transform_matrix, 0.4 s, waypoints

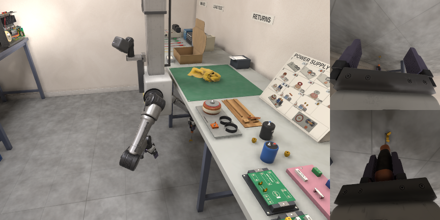R -406 -280 165, 0 0 -100, -32 95 0, 29. L 69 135 280, -24 -19 -95, 62 -78 0, 94. Base. Camera 191 1364 1429, -16 -84 -52, -98 19 0
right matrix: -0.948 -0.319 -0.002 -0.406 -0.319 0.948 -0.003 -0.280 0.003 -0.002 -1.000 0.165; gripper: 0.029
left matrix: 0.742 0.624 -0.244 0.069 0.595 -0.781 -0.189 0.135 -0.309 -0.005 -0.951 0.280; gripper: 0.094
base: 0.000 0.000 0.000

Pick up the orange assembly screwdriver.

right matrix: -0.944 -0.331 0.003 -0.400 -0.331 0.944 -0.004 -0.270 -0.001 -0.005 -1.000 0.165; gripper: 0.000
left matrix: 0.745 0.622 -0.239 0.069 0.593 -0.783 -0.190 0.134 -0.305 -0.001 -0.952 0.280
